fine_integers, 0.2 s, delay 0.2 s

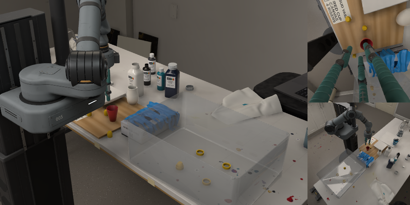R -82 366 143, 2 -1 -100, -39 92 -2, 40. Base. Camera 1033 -599 904, -58 66 -48, 75 66 0
-8187,36581,14268,-6216,30626,-222,4039,0,0,0

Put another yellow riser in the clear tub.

-15477,36081,8869,-8787,30120,-22,4040,-14,3,0
